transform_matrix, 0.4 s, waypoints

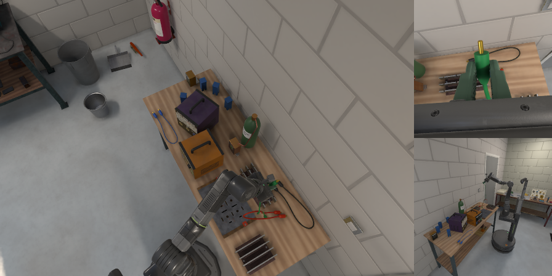R 572 -49 604, 68 -20 -70, -28 -96 0, 16. Base. Camera 142 -161 1793, 28 35 -90, 76 -65 -2
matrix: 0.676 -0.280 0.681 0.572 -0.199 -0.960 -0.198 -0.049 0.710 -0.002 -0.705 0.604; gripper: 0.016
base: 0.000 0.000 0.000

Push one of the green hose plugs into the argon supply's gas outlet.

matrix: 0.635 -0.226 0.739 0.570 -0.152 -0.974 -0.167 -0.020 0.758 -0.006 -0.652 0.669; gripper: 0.000
